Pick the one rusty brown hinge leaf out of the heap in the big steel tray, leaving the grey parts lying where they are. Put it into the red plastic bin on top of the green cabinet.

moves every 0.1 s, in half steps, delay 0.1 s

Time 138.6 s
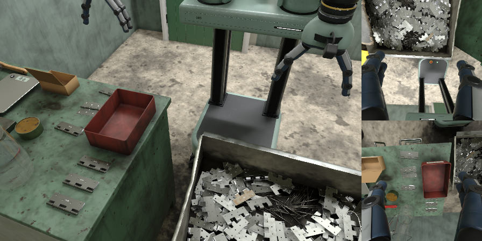C545 R442595450500600500594500465126t500425646i512574647m488574647e458542467 L573598375500600500406500535126t500575645i512426647m488426647e579545398

R500498500 L500498500
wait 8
R499498504 L500504503t500499500i500501500m500501500
R486498519499506502500 L497524510498506499500t500488500i500512500m500512500
R471498538498510503500 L496552519498510499500i500512500m500512500
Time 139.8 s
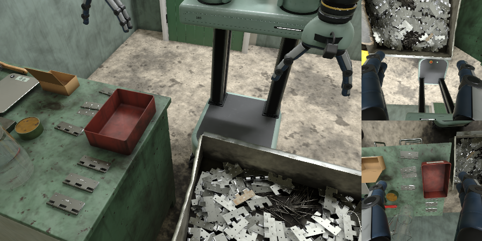C545 R442595450500600500594500465126t500425646i512574647m488574647e458542467 L573599375500600500406500535126t500574646i512427647m488427647e579546398

R450498563496518505500 L490586530497518498500t500489500i500511500m500511500
R437498578496522505500 L487612538496522499500t500493499i500511499m500511499
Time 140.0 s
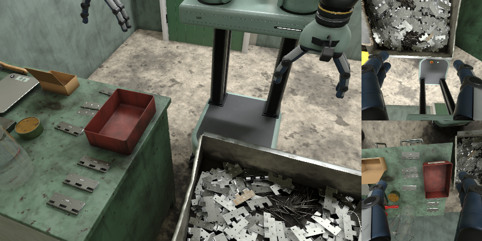C545 R439595453499600499592501462126t500425646i512574647m488574647e456542471 L572604376501600499408501538110t500564646i512437647m488437647e579551401

R434500581498522503500 L486626542494524498500t500494500i500511500m500511500
R440500577499522502500 L488632543494524498500t500494500i500511500m500511500
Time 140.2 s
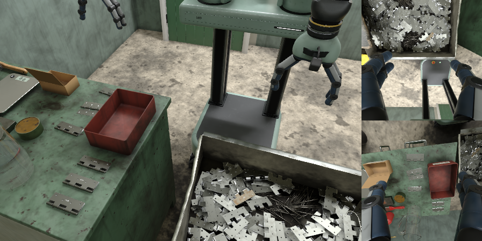C545 R434595460498600498590501456126t500425646i512574647m488574647e452543478 L571613380501600498410502544100t500560646i512443647m488443647e578560405

R452498564500518500500 L487632540495526496500t500494500i500512499m500512499
R463498550500514500500 L487634538495526496500t500493500i500512495m500512495
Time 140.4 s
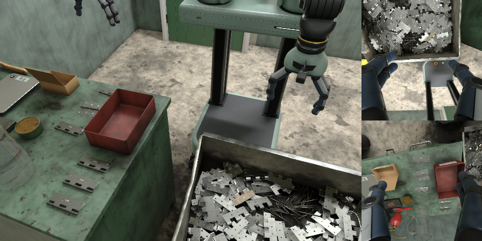C545 R429595466497600498587501450126t500425646i512574647m488574647e448543483 L570625383502600496414503550091t500557646i512449647m488449647e577569410

R477498530 L489634534495526496500t500492499i500512490m500512490
L490636533495524496500t500491500i500512487m500512487
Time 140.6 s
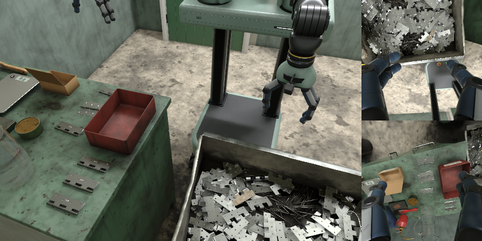C545 R426595470497600498585501447126t500425646i512574647m488574647e446543485 L569636386502600495418505557078t500553646i512458644m488458644e576579414

L490634533497524498500t500491496i500504493m500504493
L490636530497524498500t500491493i500503494m500503494
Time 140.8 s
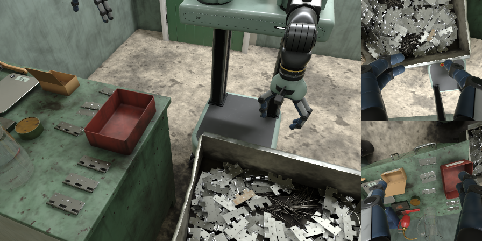C545 R425595472497600498585501447126t500425646i512574647m488574647e446543486 L568647389503600494422507562065t500548645i512466636m488466636e575588417

L491636528495524496500t500491489
L491636526495526496500t500493491
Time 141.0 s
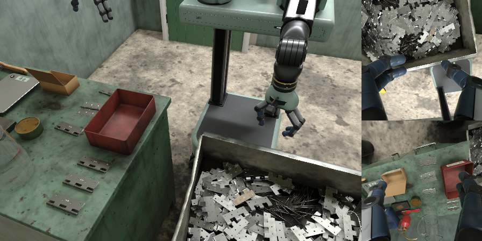C545 R425595472497600498585501447126t500425646i512574647m488574647e446543486 L567659391503600493427508568058t500541641i512466633m488466633e574597420

L492636524495524496500t500496494
L494636521495524496500t500497496
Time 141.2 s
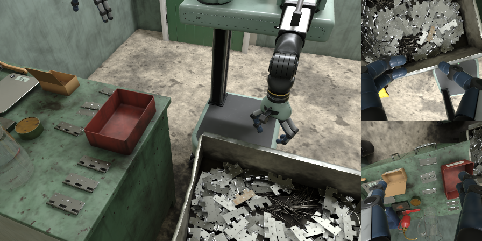C545 R425595472497600498585501447126t500425646i512574647m488574647e446543486 L566670393504599491432509573052t500536634i512467632m488467632e573607422

L494638521495524496500t500499501i500502500m500502500
L494636518495524496500t500497502i500504499m500504499
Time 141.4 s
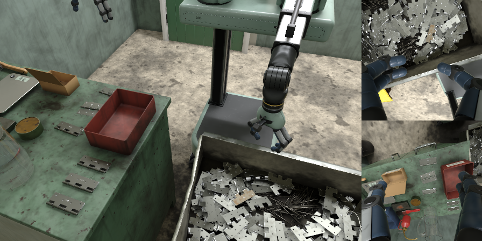C545 R425595472497600498585501447126t500425646i512574647m488574647e446543486 L566682395505599489437511577051t500535632i512467632m488467632e573616424

L495632516498522496500t500499499i500500499m500500499
L496622515498520496500t500499497i500499500m500499500
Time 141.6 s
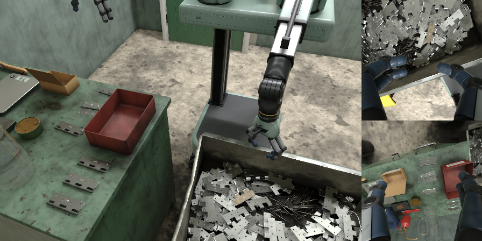C545 R425595472497600498585501447126t500425646i512574647m488574647e446543486 L565694397505599488443513581048t500534634i512469631m488469631e572626425

L499604512498518496500
L498582509497514498500
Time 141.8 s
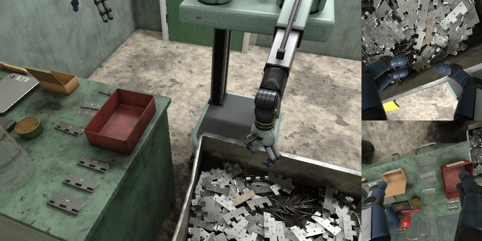C545 R425595472497600498585501447126t500425646i512574647m488574647e446543486 L565704398506599487448514584048t500533631i512468631m488468631e571634426

L499552504
hold
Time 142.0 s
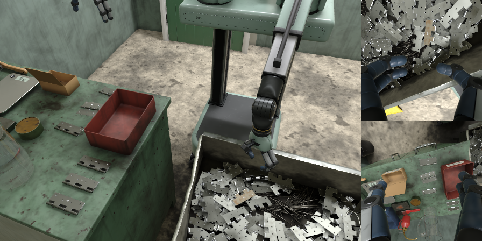C545 R425595472497600498585501447126t500425646i512574647m488574647e446543486 L565711398506599486451515586049t500533631i512468631m488468631e571639427

hold
hold
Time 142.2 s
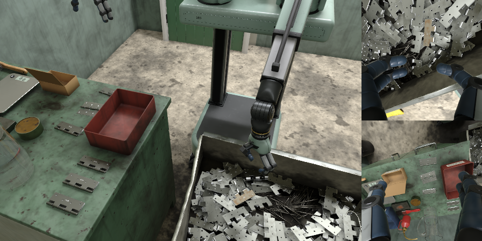C545 R425595472497600498585501447126t500425646i512574647m488574647e446543486 L565713398506599486452515586049t500533631i512468632m488468632e571640427

L500498500
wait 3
R503496500
L500496500
hold
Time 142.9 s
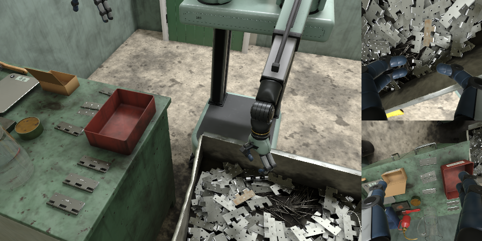C545 R425595472497600498585501447126t500425646i512574647m488574647e446542486 L565713398506599486452515586049t500533631i512468632m488468632e571640427

hold
hold
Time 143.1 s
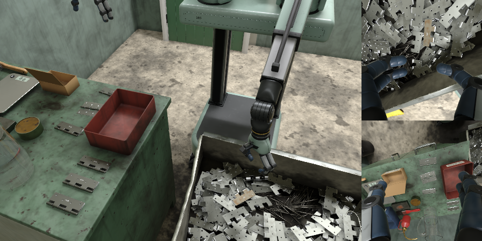C545 R425594472497600498585501447126t500425646i512574647m488574647e446542486 L565712399506599486452515586049t500533631i512468632m488468632e571640427

R500500500 L501500498
R500506500e500508500 L501506498e500508500
R500520500e500522500 L500520500e501520498
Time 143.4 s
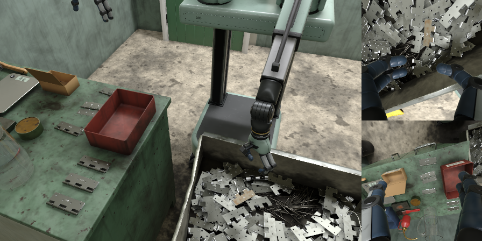C545 R425595472497600498585501447126t500425646i512574647m488574647e446543486 L565713398506599486452515586049t500533631i512468632m488468632e571640427

R500536500e500538500 L500538500e500538500
R500552500e500552500 L500552500e500554500
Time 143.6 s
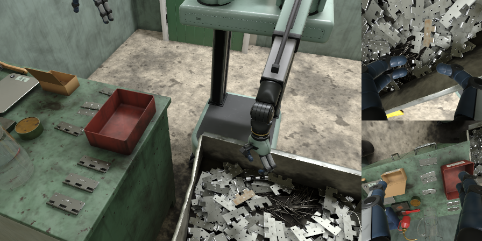C545 R425598472497600498585501447126t500425646i512574647m488574647e446545486 L565715398506599486452515586049t500533631i512468632m488468632e571643427

R500562500e502562501 L500562500e500562500
R500564500e502564501 L500564500e500564500
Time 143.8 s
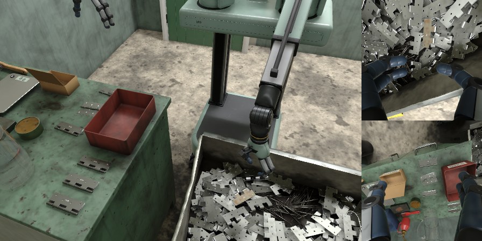C545 R425603472497600498585501447126t500425646i512574647m488574647e446550486 L565721398506599486452515586049t500533631i512468632m488468632e571648427

R501560498e502562501 L500562500e500562500
R501558498e502560501 L500560500e500560500
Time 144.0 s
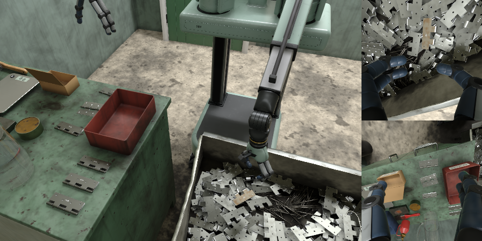C545 R425608472497600498585501447126t500425646i512574647m488574647e446556486 L565726398506599486452515586049t500533631i512468632m488468632e571653427

R503556500e503558500 L502558501e500560500
R502556501e502558501 L502556501e500558500
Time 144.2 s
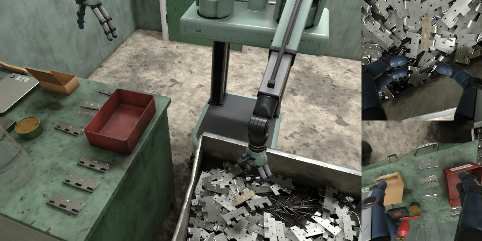C545 R425613471497600498585501447126t500425646i512574647m488574647e446561486 L565731398506599486452515586049t500533631i512468632m488468632e571658427

R500556500e502558501 L502558501e500558500
R500558500e500558500 L500558500e500560500
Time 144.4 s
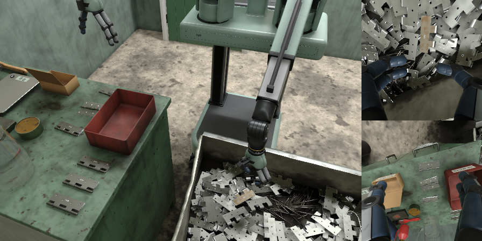C545 R425618472497600498585501447126t500425646i512574647m488574647e446566486 L565736399506599486452515586049t500533631i512468632m488468632e571663427

R500552500e500554500 L500552500e500554500
R500540500e500542500 L500540500e500542500
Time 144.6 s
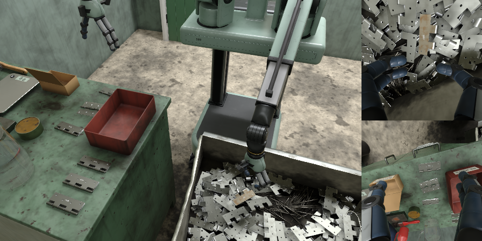C545 R425623472497600498585501447126t500425646i512574647m488574647e446571486 L565741399506599486452515586049t500533631i512468632m488468632e571668427

hold
hold
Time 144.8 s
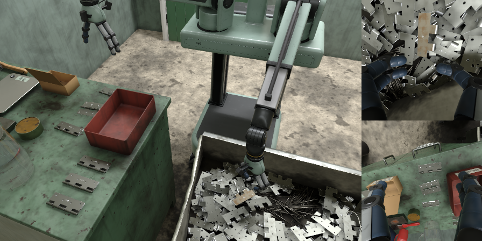C545 R425625472497600498585501447126t500425646i512574647m488574647e446573486 L565743399506599486452515586049t500533631i512468632m488468632e571671427

hold
hold
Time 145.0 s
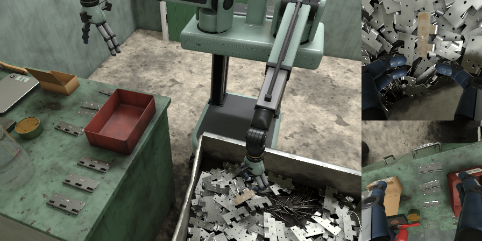C545 R425625472497600498585501447126t500425646i512574647m488574647e446573486 L565743399506599486452515586049t500533631i512468632m488468632e571671427

L504518498499502502500t500491499i500505499m500505499
L505536496
L506554495498502503500i500504499m500504499
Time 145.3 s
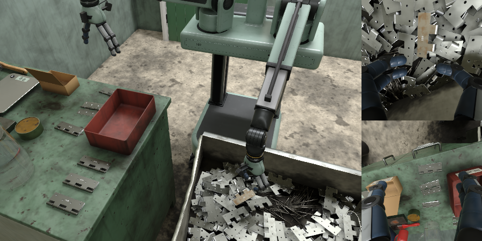C545 R425626472497600498585501447126t500425646i512574647m488574647e446573486 L565745398505599485452515587043t500530630i512470631m488470631e571673427

L508564493498502503500i500505500m500505500
L506562492t500501500i500502500m500502500
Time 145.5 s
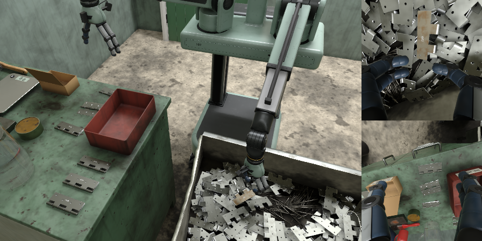C545 R425626472497600498585501447126t500425646i512574647m488574647e446573486 L566750398504599485453516587036t500525630i512472631m488472631e572677426

L506556492t500499498i500503499m500503499
L503546492499500502500t500499500i500503500m500503500
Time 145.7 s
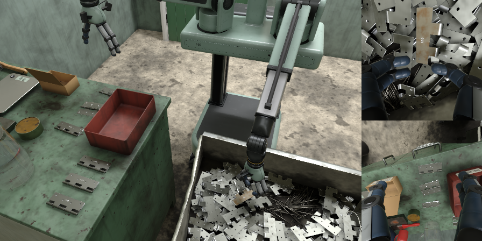C545 R425626472497600498585501447126t500425646i512574647m488574647e446573486 L566755397504599484453516587034t500525630i512474631m488474631e572682426

L502536494t500497499i500504499m500504499
L501526496t500500501i500502500m500502500
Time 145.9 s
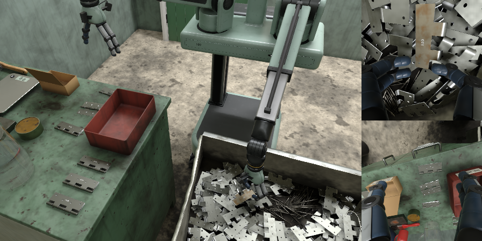C545 R425626472497600498585501447126t500425646i512574647m488574647e446573486 L566759397503599484453516587032t500524629i512476630m488476630e573685425

L500518497t500498499i500503499m500503499
Lt500502500i500500501m500500501
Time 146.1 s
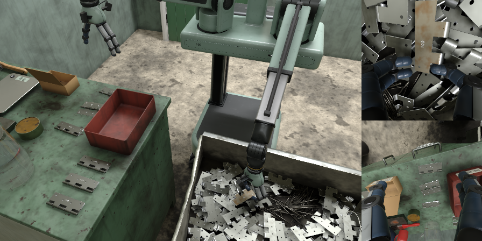C545 R425626472497600498585501447126t500425646i512574647m488574647e446573486 L566761396503599484453516587029t500523629i512477630m488477630e573686425

Lt500502501
R501500498 Lt500502502
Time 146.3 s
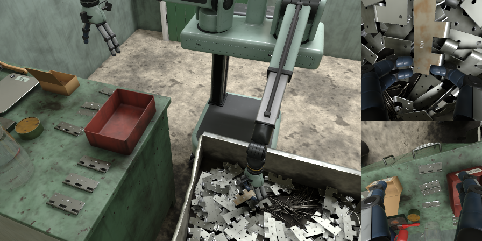C545 R425626472497600498585501447126t500425646i512574647m488574647e446573486 L566761396503599484453515587028t500523628i512478630m488478630e573686424

Lt500502503
L500504500t500503503
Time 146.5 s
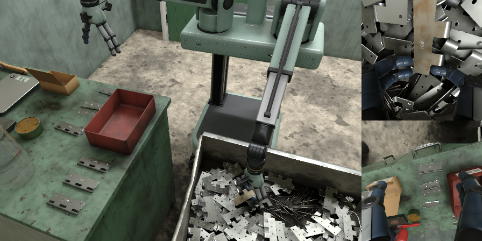C545 R425626472497600498585501447126t500425646i512574647m488574647e446574486 L566761396503599484453515587028t500523628i512477631m488477631e573686424

hold
Lt500502504i500502500m500502500
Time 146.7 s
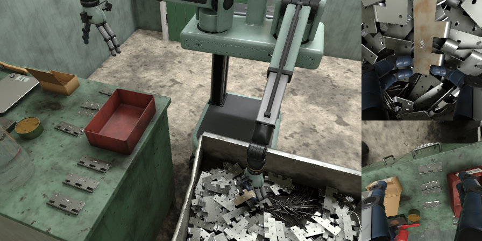C545 R425626472497600498585501447126t500425646i512574647m488574647e446574486 L566761396503599484453515587028t500523628i512477631m488477631e573686424

Lt500497502i500505500m500505500
Li500505500m500505500
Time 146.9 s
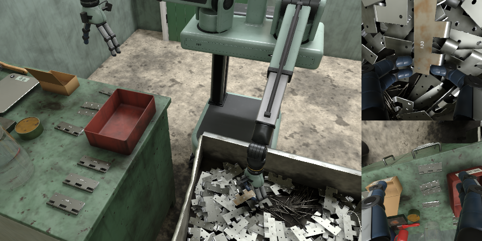C545 R425626472497600498585501447126t500425646i512574647m488574647e446574486 L566761396503599484453515587027t500522628i512478631m488478631e573686424

Lt500497501i500505500m500505500
Lt500503501i500501500m500506500
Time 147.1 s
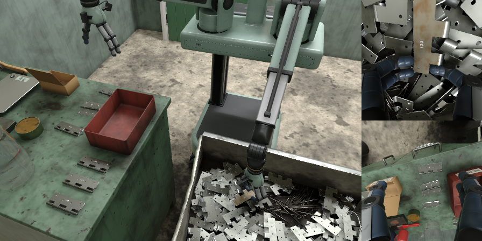C545 R425626472497600498585501447126t500425646i512574647m488574647e446574486 L566761396503599484453515587022t500520628i512481631m488481631e573686424

Lt500502501i500501499m500501499
Lt500498499i500504497m500504497
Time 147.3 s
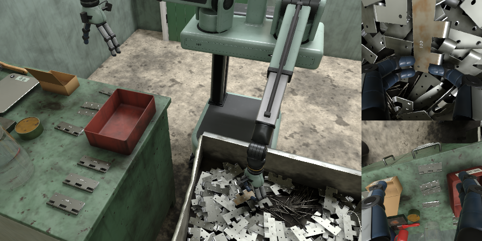C545 R425626472497600498585501447126t500425646i512574647m488574647e446574486 L566761396503599484453515587021t500520628i512482631m488483632e573686424

Lt500493498i500507497m500506496
Lt500492497i500508496m500508496
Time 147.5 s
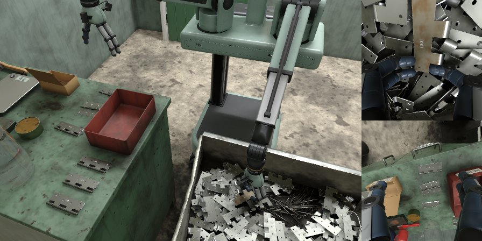C545 R425626472497600498585501447126t500425646i512574647m488574647e446574486 L566761396503599484453515587021t500520627i512482630m488483631e573686424

hold
Lt500492498i500509496m500509496
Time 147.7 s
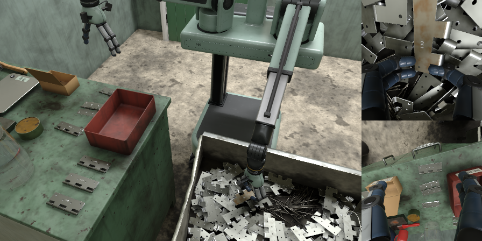C545 R425626472497600498585501447126t500425646i512574647m488574647e446574486 L566761396503599484453515587020t500519627i512482630m488483631e573686424

hold
hold
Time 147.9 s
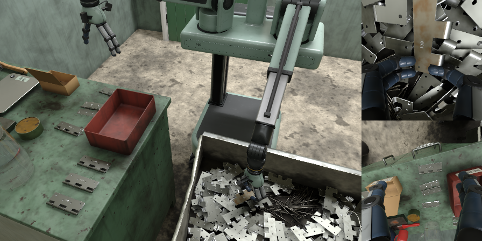C545 R425626472497600498585501447126t500425646i512574647m488574647e446574486 L566761396503599484453515587019t500519627i512482631m488483631e573686424

Lm500509495
L500496500
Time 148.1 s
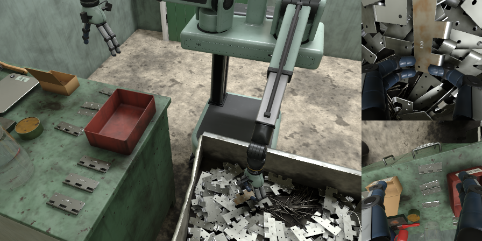C545 R425626472497600498585501447126t500425646i512574647m488574647e446574486 L566761396503599484453515587019t500519627i512482631m488483631e573686424

L500486500
L500464500
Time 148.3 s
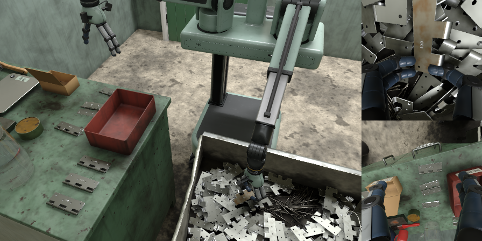C545 R425626472497600498585501447126t500425646i512574647m488574647e446574486 L566761396503599484453515587019t500519627i512482631m488483631e573686425

L500440500t500495499i500507496m500507496
L500416500
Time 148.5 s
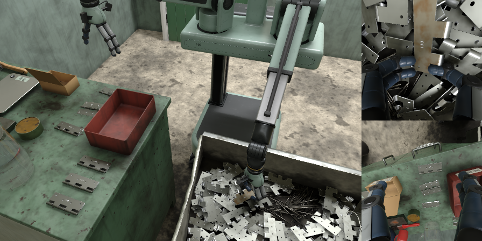C545 R425626471497600498585501447126t500425646i512574647m488574647e446574486 L566759396503599484453516587019t500519628i512482631m488483631e573683425

L500398500
L500390500i500508496
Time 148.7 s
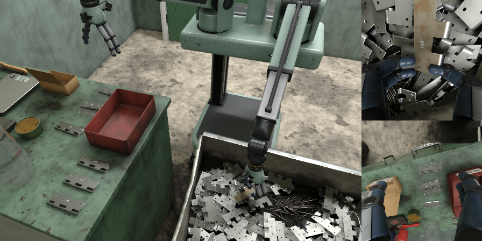C545 R425626471497600498585501447126t500425646i512574647m488574647e446574486 L566752396503599484453516587020t500519628i512483631m488483631e573676426

L500390500t500493498m500508496
L500402500t500492497i500509495m500509495
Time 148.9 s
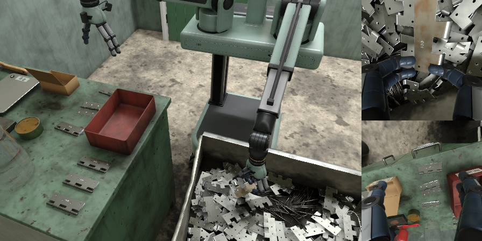C545 R425626471497600498585501447126t500425646i512574647m488574647e446574486 L566742396503599484453516587020t500519628i512483631m488483631e573668426

L500420500
L500448500i500510495
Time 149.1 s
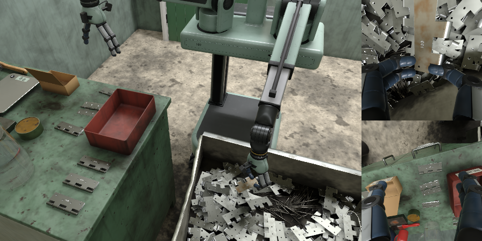C545 R425626472497600498585501447126t500425646i512574647m488574647e446574486 L566734396503599484453516587019t500519628i512483631m488483631e574661427

hold
hold
